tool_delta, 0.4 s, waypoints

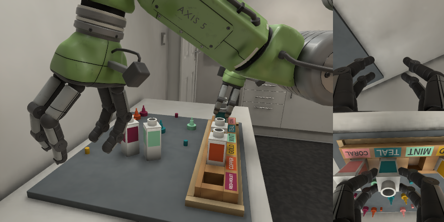R 188 234 749, -23 97 6, -26 0 -97, 37, tips 18 -27 146, 18 26 146, -18 26 146, -18 -27 146. L -121 148 308, -24 97 -3, -63 -18 -76, 55, tips 18 36 147, 18 -36 147, -18 -36 147, -18 35 147. Base. Camera 355, 0 31 95, 100 -2 0

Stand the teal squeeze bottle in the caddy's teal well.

R501500503500500500486t500509498i500487496m500487496r500513496 L501500500500500501500t500500500i500499500m500500500r500500500 B500500500
